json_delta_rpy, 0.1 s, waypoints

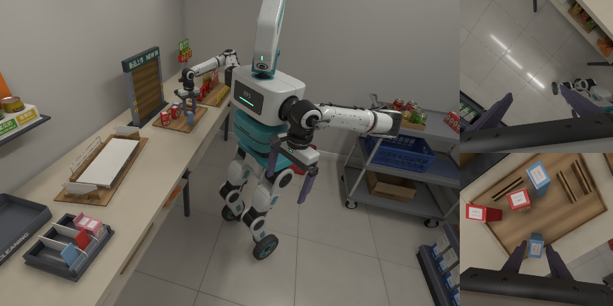R 180 -507 83, 0 0 -100, -100 2 0, 51. L 326 441 307, 0 0 -100, 0 -100 0, 128. Base. Camera 826 774 851, -49 -63 -60, -82 57 7

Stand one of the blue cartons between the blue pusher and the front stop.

{"right": {"position": {"x": 0.2, "y": 0.1, "z": -1.0}, "rotation": {"roll": 0.0, "pitch": -0.2, "yaw": 0.7}, "grip": 0.37}, "left": {"position": {"x": -0.1, "y": -0.1, "z": -0.4}}, "base": {"forward": -0.1, "left": -0.2, "turn_left": 0.0}}
